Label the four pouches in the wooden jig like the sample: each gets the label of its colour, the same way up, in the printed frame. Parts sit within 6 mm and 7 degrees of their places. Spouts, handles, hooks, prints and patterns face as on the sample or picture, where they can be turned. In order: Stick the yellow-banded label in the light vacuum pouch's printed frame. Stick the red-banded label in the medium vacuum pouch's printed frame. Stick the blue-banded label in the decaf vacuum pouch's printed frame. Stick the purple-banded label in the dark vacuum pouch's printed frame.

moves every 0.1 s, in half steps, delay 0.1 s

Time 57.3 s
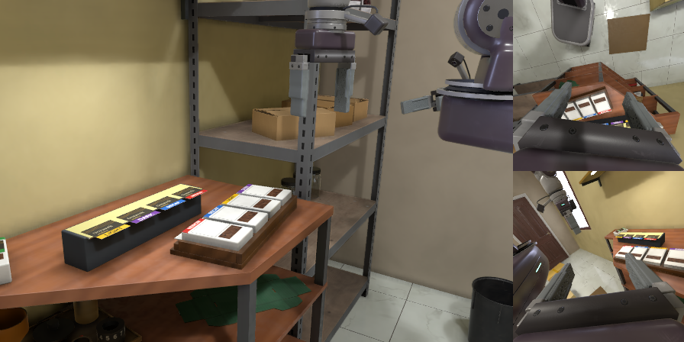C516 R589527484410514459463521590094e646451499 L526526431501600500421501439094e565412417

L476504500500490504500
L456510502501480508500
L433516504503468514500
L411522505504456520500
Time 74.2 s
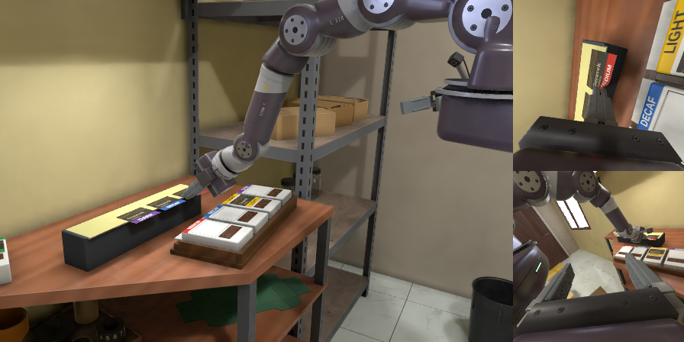C516 R589527484410514459463521590094e646451499 L458590501433564537556576469000e524491459

L504494500491498507500
L504492500489500507500
L504486498491500505500
L504484498
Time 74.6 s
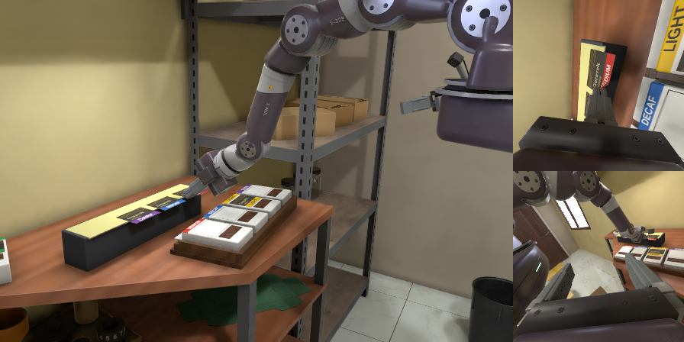C516 R589527484410515459463521590094e646451499 L458590501431564533554576464000e525491460

hold
hold
hold
hold
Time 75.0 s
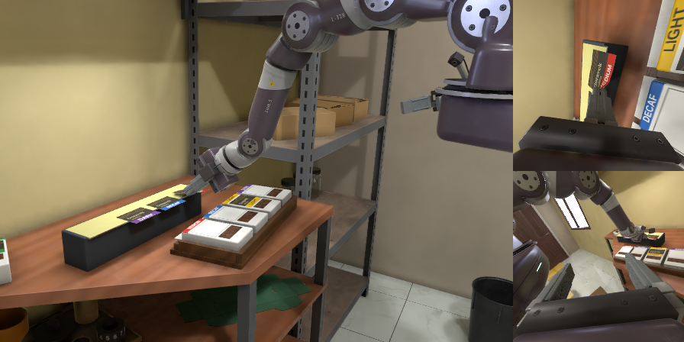C516 R589527484410514459463521590094e646451499 L459588501431564533553576463000e525489461

L511486495504498498500
L522472484509498495500
L534466465509498493500
L538466443509496493500
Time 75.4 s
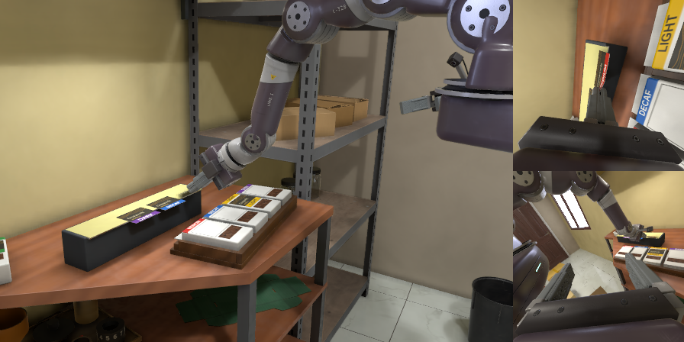C516 R589527485410514459463521590094e646451499 L463584497432565535556576467000e525482459

L536480419505492492500
L529498404501492492500
L526508398499490494500
L524512398497490494500
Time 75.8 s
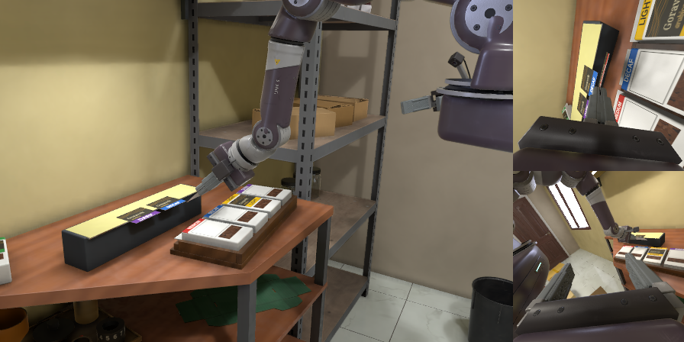C516 R589527484410514459463521590094e646451499 L469581481433567533561574472000e523475454

L524512398497490494500
L523514406497492492500
L521526434493494487500
L514540461491496485500
